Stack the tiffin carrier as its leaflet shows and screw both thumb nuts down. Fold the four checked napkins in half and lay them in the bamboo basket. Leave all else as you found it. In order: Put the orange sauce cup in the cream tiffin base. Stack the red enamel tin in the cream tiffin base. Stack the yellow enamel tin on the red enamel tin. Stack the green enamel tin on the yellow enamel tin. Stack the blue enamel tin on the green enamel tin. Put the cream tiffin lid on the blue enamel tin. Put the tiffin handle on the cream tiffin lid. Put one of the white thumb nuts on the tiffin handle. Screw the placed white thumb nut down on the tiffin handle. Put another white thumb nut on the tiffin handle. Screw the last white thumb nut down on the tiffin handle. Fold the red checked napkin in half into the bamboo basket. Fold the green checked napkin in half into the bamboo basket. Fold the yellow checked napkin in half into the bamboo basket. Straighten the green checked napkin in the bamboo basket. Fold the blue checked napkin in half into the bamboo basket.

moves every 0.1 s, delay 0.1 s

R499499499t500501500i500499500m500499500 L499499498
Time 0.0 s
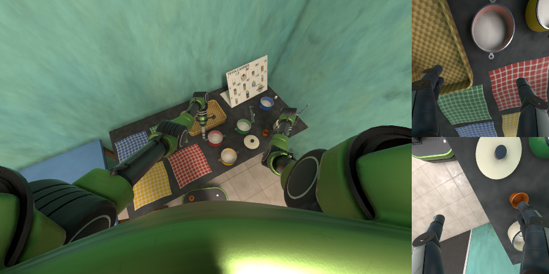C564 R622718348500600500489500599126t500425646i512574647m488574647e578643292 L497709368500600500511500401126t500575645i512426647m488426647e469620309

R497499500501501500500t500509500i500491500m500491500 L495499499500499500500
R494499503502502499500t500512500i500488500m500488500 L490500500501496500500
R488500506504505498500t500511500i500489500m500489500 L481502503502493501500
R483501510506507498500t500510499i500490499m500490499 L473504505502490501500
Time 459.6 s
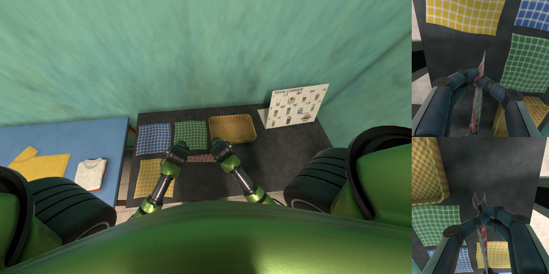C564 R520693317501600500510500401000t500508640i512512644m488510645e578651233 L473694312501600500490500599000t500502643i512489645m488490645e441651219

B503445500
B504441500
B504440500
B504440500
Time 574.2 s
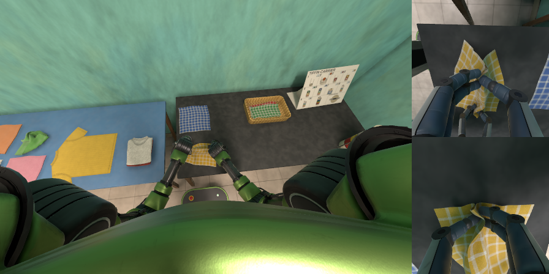C564 R517737332500600498503498400000t500492642i512505644m488505644e561654246 L474717331500600498495502600000t500507642i512493644m488495644e444654234

hold
R501499499t500505499i500495499m500495499 L500498499
R501497499t500505498 L499497499
R500493499 L499496498
R500490499t500506498i500494498m500494498 L498494497500499500500
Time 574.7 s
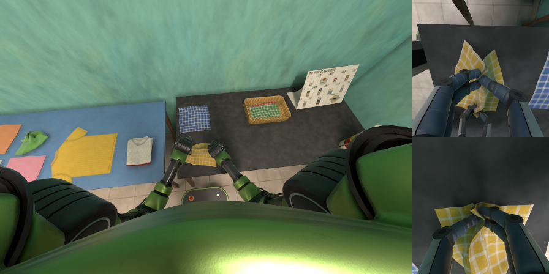C564 R518736332501600498503498400000t500492642i512504645m488505645e561654246 L474717331500600498495502600000t500507642i512493644m488495644e444654234

R500486499500499501500 L498492497
R500483499 L498491497500499500500
R500480499500499500500t500507497i500493497m500494497 L497489497500499500500
R499478499m500493497 L497488497
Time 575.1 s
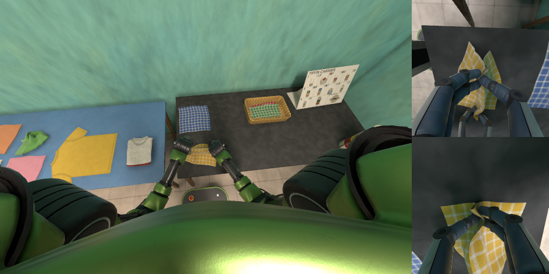C564 R518731332500600498504498400000t500492643i512504645m488505645e562654244 L473714330500600498494502600000t500507642i512493644m488495644e444654233

R499475499500499500500 L497486497500499500500
R499472499500499500500 L498484497501499500500
R500470499501498500500 L498483497
R500470499 L497483496
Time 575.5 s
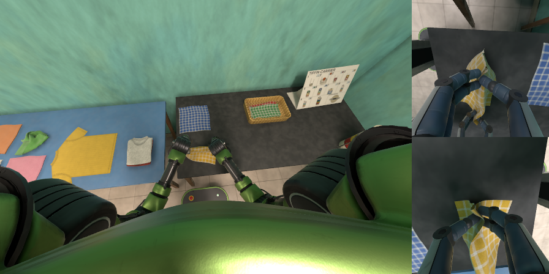C564 R517722332500600498505498400000t500492643i512504645m488504645e563654243 L472709329500600499493501600000t500507642i512493644m488495644e443654231

R500470499 L497483496501499500500
R500470499500499500500 L497483495
R500469499500498500500 L498483495
R500469499501498500500 L498483494500499501500
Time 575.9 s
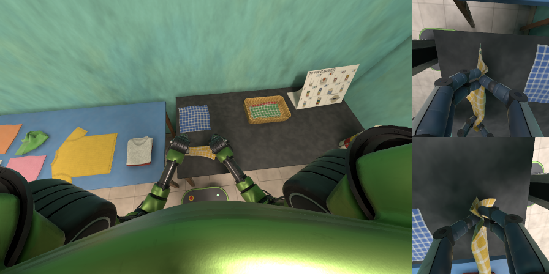C564 R517713332500600499507499400000t500492643i512504645m488504645e564653242 L471704328501600500492500600000t500507642i512493644m488495644e443654230

R500470498 L498484493
R500471497 L498484493500499500500
R500473495500499500500 L498485493500499500500
R500475494 L499486493
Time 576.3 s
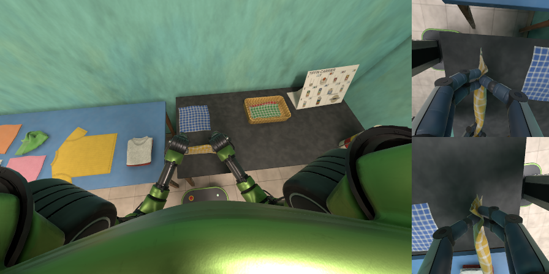C564 R517703332500600500508500400000t500492643i512504645m488504645e564653241 L471699326500600500491500600000t500507642i512493644m488495644e442654229

R500478493500499500500 L499488493
R500480492500499500500 L499489494
R500483493 L499491495
R500486494500499500500 L499492495500499500500
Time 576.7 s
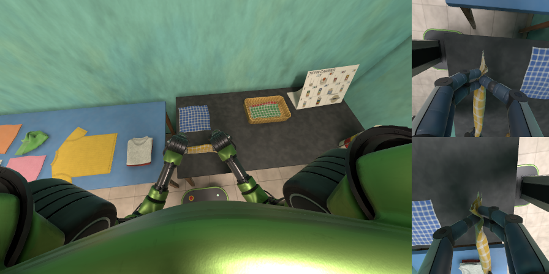C564 R517696330500600500509500400000t500492643i512504645m488504645e565653240 L470695325500600500491500600000t500507642i512493644m488495644e442653228

R500490495
R500492496 L500496497
L500497498
hold
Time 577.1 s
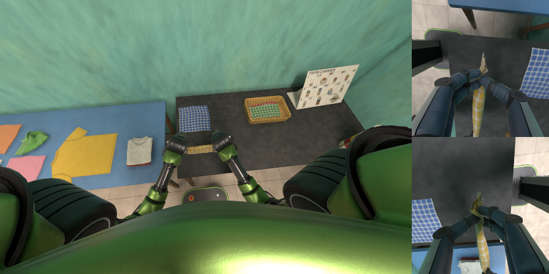C564 R517694329500600500510500400000t500492643i512504645m488504645e565653240 L470694324500600500490500599000t500507642i512493644m488495644e441653227

hold
hold
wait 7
B501497500
B502492500
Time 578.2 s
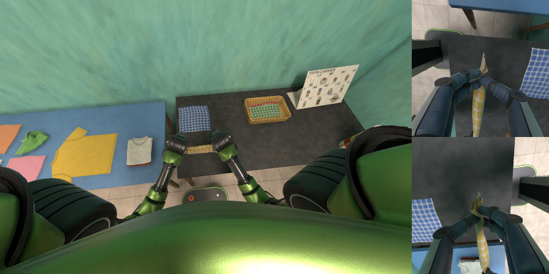C564 R517694329500600500510500400000t500492643i512504645m488504645e566653240 L470693324500600500490500599000t500507642i512493644m488495644e442653227

B504485500
B507477500
B509470500
B511464500
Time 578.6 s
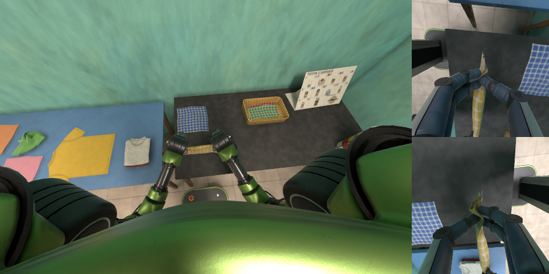C564 R518693329500600500510500400000t500492643i512504645m488504645e569653241 L471693324500600500490500599000t500507642i512493644m488495644e445653229

B512458500
B514453500
B515448500
B517444500
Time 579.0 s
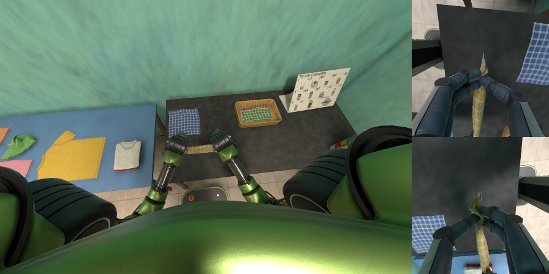C564 R518693329500600500510500400000t500492643i512504645m488504645e569653241 L470693324500600500490500599000t500507642i512493644m488495644e445653229

B518440500
B518437500
B519434500
B520432500
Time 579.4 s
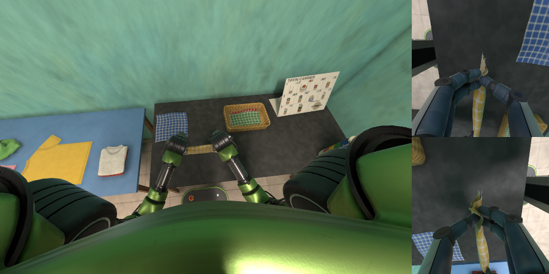C564 R518694329500600500510500400000t500492643i512504645m488504645e569653241 L470694324500600500490500599000t500507642i512493644m488495644e445653229

B520432500
B520432499
B520433499
B519434500
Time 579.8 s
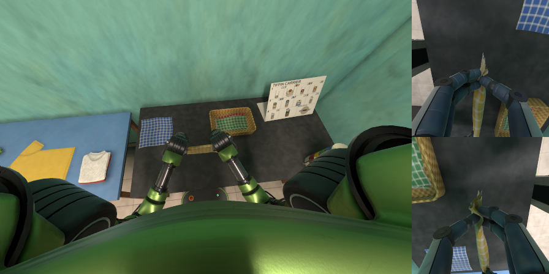C564 R517694329500600500510500400000t500492643i512504645m488504645e569653241 L470693324500600500490500599000t500507642i512493644m488495644e445653229

B518436500
B518439500
B517443500
B516447500
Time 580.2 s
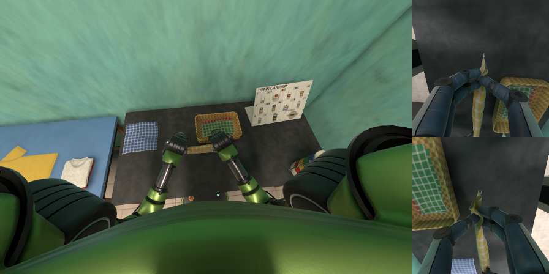C564 R517694328500600500510500400000t500492643i512504645m488504645e568653241 L470693324500600500490500599000t500507642i512493644m488495644e444653228

R498499499 B514451500
B513456500
B511463500
B509469500
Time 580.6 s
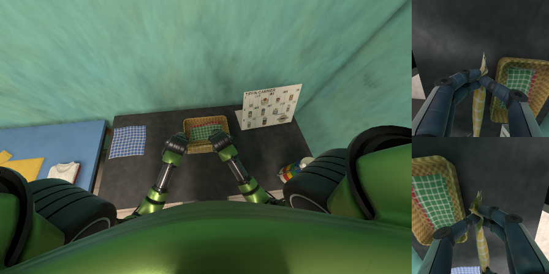C564 R517694328500600500510500400000t500492643i512504645m488504645e566653240 L470693324500600500490500599000t500507642i512493644m488495644e442653228

B507475500
B505482500
B503490500
hold
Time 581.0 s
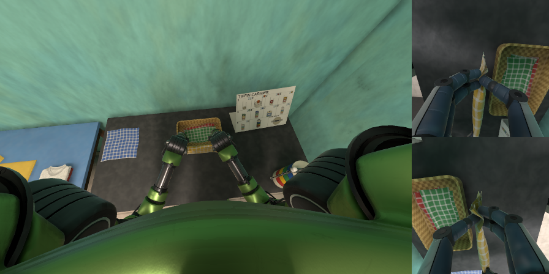C564 R517694328500600500510500400000t500492643i512504645m488504645e564653239 L469693324500600500490500599000t500507642i512493644m488495644e440653227

hold
hold
hold
hold
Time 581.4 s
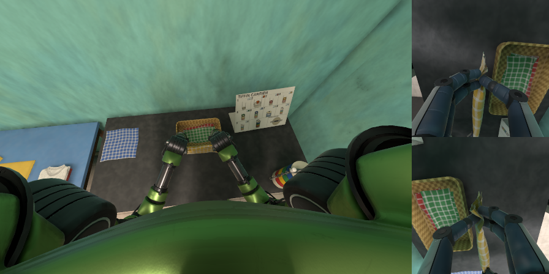C564 R518693329500600500510500400000t500492643i512504645m488504645e566653240 L470693324500600500490500599000t500507642i512493644m488495644e442653227

hold
hold
hold
hold
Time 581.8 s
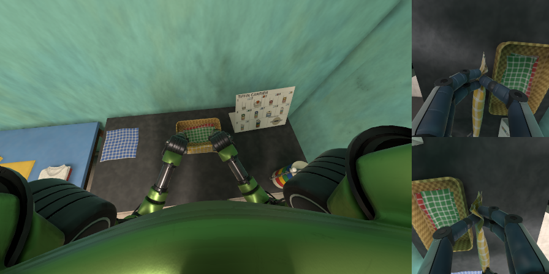C564 R517693329500600500510500400000t500492643i512504645m488504645e565653240 L470693324500600500490500599000t500507642i512493644m488495644e441653227

hold
hold
hold
hold
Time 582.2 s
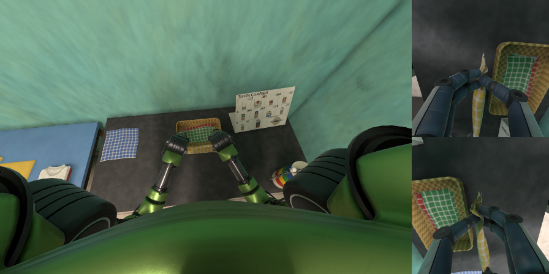C564 R517693329500600500510500400000t500492643i512504645m488504645e565653240 L470693324500600500490500599000t500507642i512493644m488495644e442653227

hold
R500501501 L500501501
R500502503 L500502503
R500504506 L500504506
R500506508 L500505508
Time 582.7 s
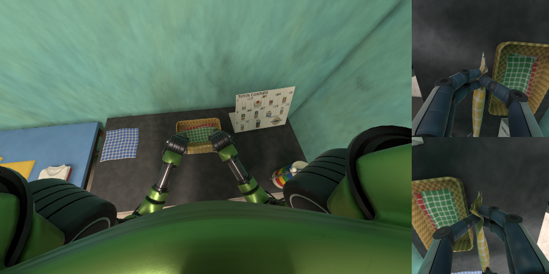C564 R517694329500600500510500400000t500492643i512504645m488504645e565653240 L470694325500600500490500599000t500507642i512493644m488495644e442653228

R500508511 L500508511
R500509514 L499510514
R500511516 L499511517
R499513519 L499513519
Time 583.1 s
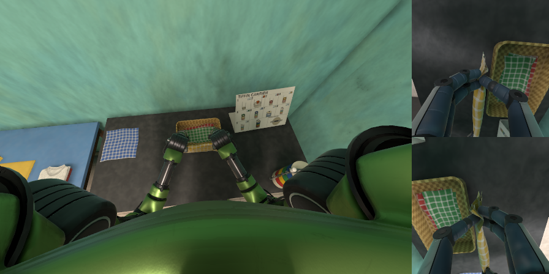C564 R517697333500600500510500400000t500492643i512504645m488504645e562654243 L470697329500600500490500599000t500507642i512493644m488495644e443654232

R499514520 L499514520
R499515521 L499515521
R499515521 L499515520
R499515520 L499515520
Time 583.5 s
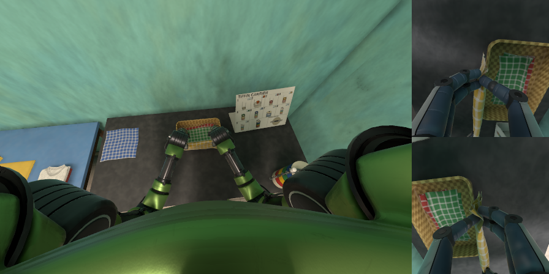C564 R517702340500600500510500400000t500492643i512504645m488504645e559654248 L470702335500600499490501599000t500507642i512493644m488495644e446654237

R499515520 L498515520
R498516520 L498515520
R498516520 L498516520
R498516520 L499516520
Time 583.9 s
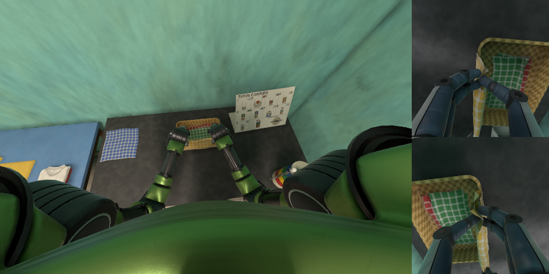C564 R516707347500600500510500400000t500492643i512504645m488504645e556654253 L469707342500600499490500599000t500507642i512493644m488495644e447654243

R498515520 L498516520
R498516520 L498516520
R498516520 L498516520
R498516520 L498516520
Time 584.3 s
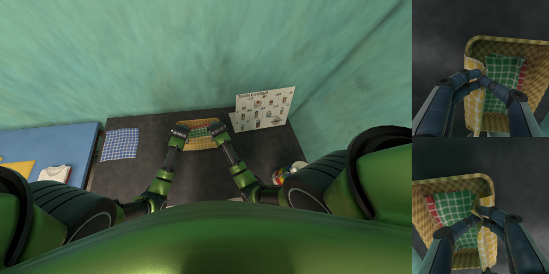C564 R516713354500600500510500400000t500492643i512504645m488504645e554654259 L468712349500600499490501599000t500507642i512493644m488495644e449654249

R498516520 L498515520
R498515520 L498515520
R498516520 L498515520
R498515520 L498516520
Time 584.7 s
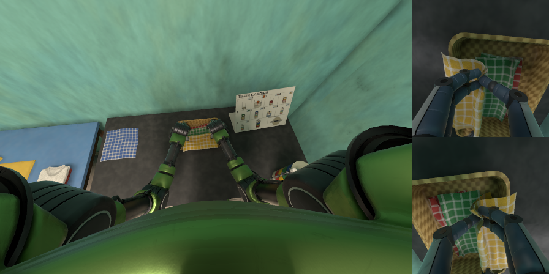C564 R515718361500600500510500400000t500492643i512504645m488504645e551653265 L468718356500600499490501599000t500507642i512493644m488495644e450653256

R498515520 L498516520
R499515520 L498515520
R498515521 L498515520
R498514521 L498514521
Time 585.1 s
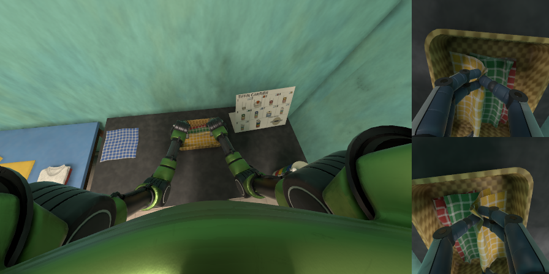C564 R514723367500600500510500400000t500492643i512504645m488504645e548652272 L467723363500600499490501599000t500507642i512493644m488495644e452652263

R498513521 L498513522
R498512522 L498512522
R498511520 L498510521
R498509518 L498509519
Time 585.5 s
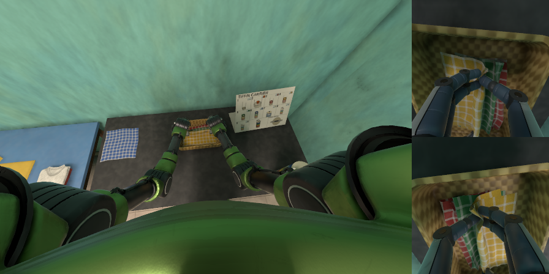C564 R514728375500600500510500400000t500492643i512504645m488504645e546650280 L466728370500600499490501599000t500507642i512493644m488495644e453649272

R499507516 L498507516
R499505513 L499506512
R499504510 L499504509
R499503507 L499503507
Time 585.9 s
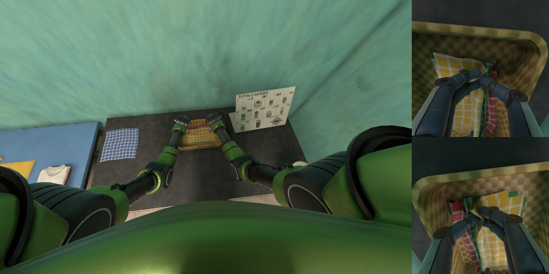C564 R513731380500600500510500400000t500492643i512504645m488504645e544647286 L466731375500600499490501599000t500507642i512493644m488495644e454646278

hold
hold
R500499500
hold
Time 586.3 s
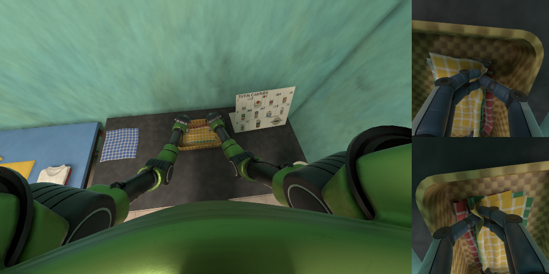C564 R513731382500600500510500400000t500492643i512504645m488504645e543647287 L466731377500600500490500599000t500507642i512493644m488495644e454646279

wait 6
R500497499 L500498499
R500495499 L500495500
R500492500 L500492500
R500490500 L500489500
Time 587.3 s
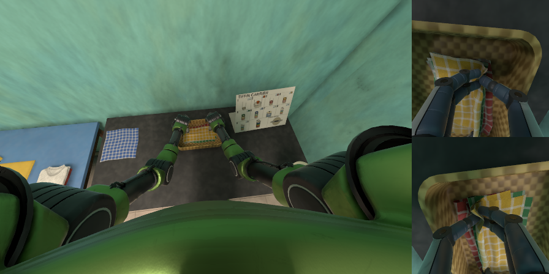C564 R513730382500600500510500400000t500492643i512504645m488504645e544647287 L466730377500600500490500599000t500507642i512493644m488495644e454646279

R500487501 L500487501
R500484501 L500484501
R500481502 L500481502
R500478503 L500478502
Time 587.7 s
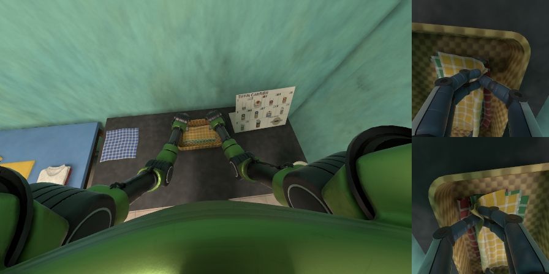C564 R513726382500600500510500400000t500492643i512504645m488504645e544647286 L466726378500600500490500599000t500507642i512493644m488495644e453646278

R500475504 L500476503
R500473505 L499474505
R499472507 L499472507
R499472508 L499472509
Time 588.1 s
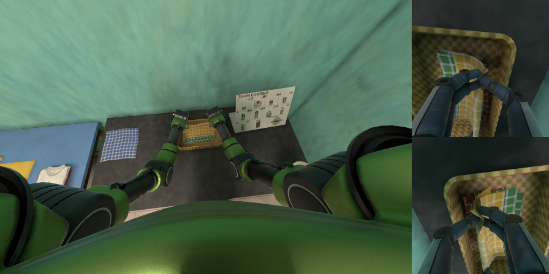C564 R513718384500600500510500400000t500492643i512504645m488504645e544647286 L465718380500600500490500599000t500507642i512493644m488495644e453646278

R499473510 L499472510
R499473511 L499473511
R499475511 L499475511
R499477510 L499476511
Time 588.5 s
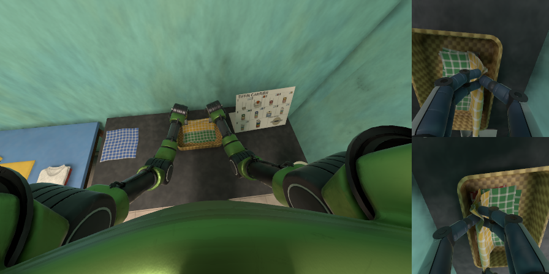C564 R512709388500600500510500400000t500492643i512504645m488504645e543646289 L465709383500600500490500599000t500507642i512493644m488495644e453645280

R499479509 L499479509
R499481508 L499482508
R499484507 L499484507
R500487505 L499487505
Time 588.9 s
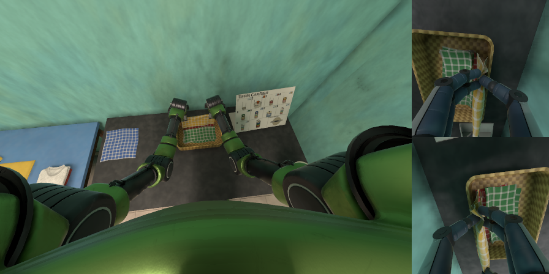C564 R512703391500600500510500400000t500492643i512504645m488504645e543645291 L465703386500600500490500599000t500507642i512493644m488495644e454644283

R500490504 L500490504
R500492503 L500492502
L500495501
hold
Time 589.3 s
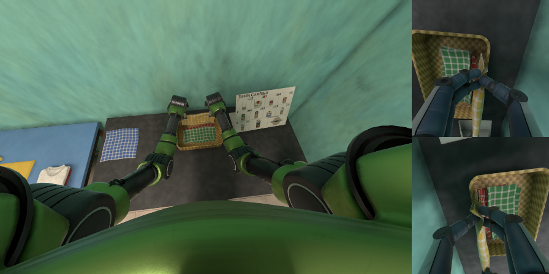C564 R512700392500600500510500400000t500492643i512504645m488504645e542644293 L465700388500600500490500599000t500507642i512493644m488495644e454643284

hold
R500499499
hold
hold
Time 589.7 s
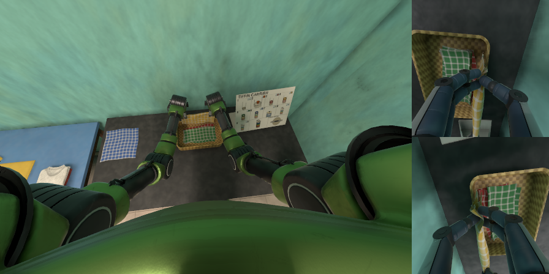C564 R512700393500600500510500400000t500492643i512504645m488504645e542644293 L465700388500600500490500599000t500507642i512493644m488495644e454643284

hold
hold
hold
hold
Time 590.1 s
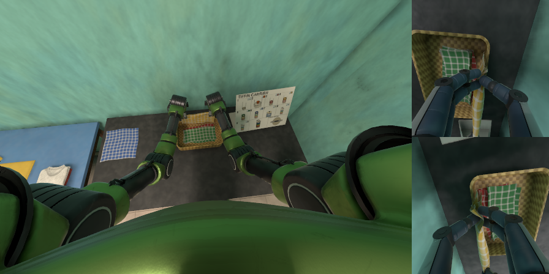C564 R512700393500600500510500400000t500492643i512504645m488504645e542644293 L465700388500600500490500599000t500507642i512493644m488495644e454643284

hold
hold
hold
hold
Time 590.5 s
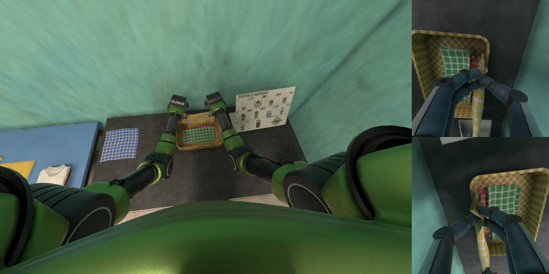C564 R512700393500600500510500400000t500492643i512504645m488504645e542644293 L465700388500600500490500599000t500507642i512493644m488495644e454643284

hold
R500500498 L500500498
R500501497 L500501497
R500503496 L500503496
R501505495 L501505495
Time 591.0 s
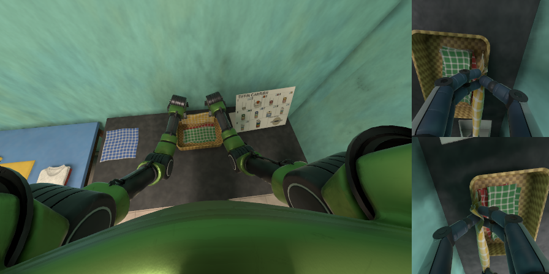C564 R512701392500600500510500400000t500492643i512504645m488504645e542644292 L465701387500600500490500599000t500507642i512493644m488495644e454643284

R501507494 L501507494
R501508492 L501508492
R501510491 L501510491
R501511489 L501511489
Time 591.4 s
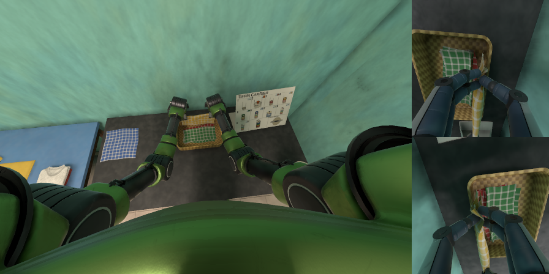C564 R512703390500600500510500400000t500492643i512504645m488504645e543645291 L465703386500600500490500599000t500507642i512493644m488495644e453644282

R501512487 L501512487
R501513485 L501513485
R501512484 L501513483
R501513483 L502512483
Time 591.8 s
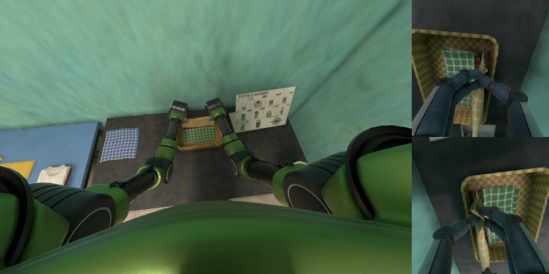C564 R512707387500600500510500400000t500492643i512504645m488504645e544647287 L465708382500600500490500599000t500507642i512493644m488495644e453646278

R502512483 L502512483
R502512482 L502512483
R502513482 L502513482
R501512482 L501513482
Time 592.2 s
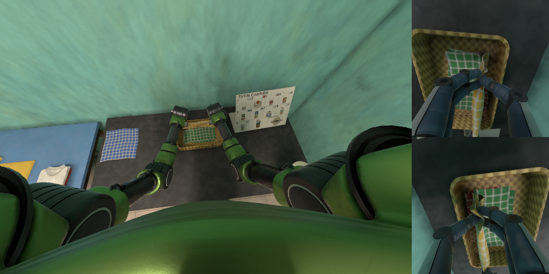C564 R513712381500600500510500400000t500492643i512504645m488504645e545649282 L466712377500600500490500599000t500507642i512493644m488495644e453648273

R501513483 L501513483
R501512483 L501513483
R502513483 L502513483
R502513483 L502513483
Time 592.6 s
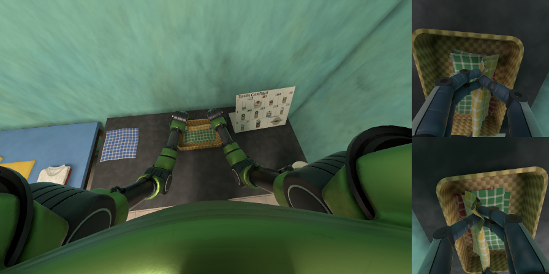C564 R513716376500600500510500400000t500492643i512504645m488504645e547651278 L466716372500600500490500599000t500507642i512493644m488495644e452650269

R502514483 L502513483
R502514483 L501513483
R502514484 L501514483
R502514484 L501514484
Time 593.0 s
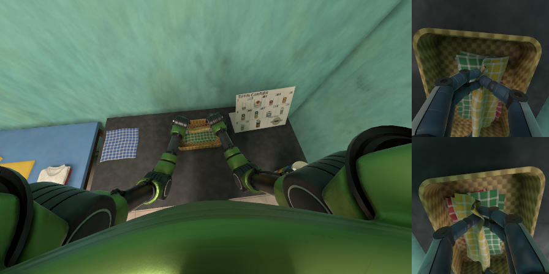C564 R514721371500600500510500400000t500492643i512504645m488504645e548652273 L467721366500600500490500599000t500507642i512493644m488495644e452651264

R501514484 L502514484
R501514484 L502514484
R501513484 L501513485
R501512486 L501512485
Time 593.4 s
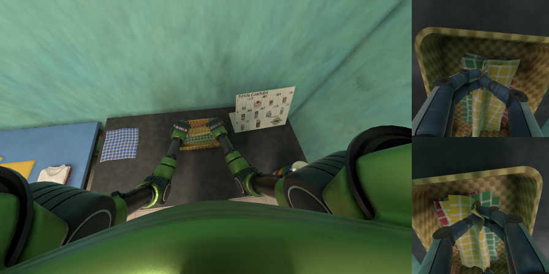C564 R514726366500600500510500400000t500492643i512504645m488504645e549653270 L467726361500600500490500599000t500507642i512493644m488495644e451652260

R501511487 L501511488
R501510489 L501509489
R501508491 L501508491
R501506493 L501507492
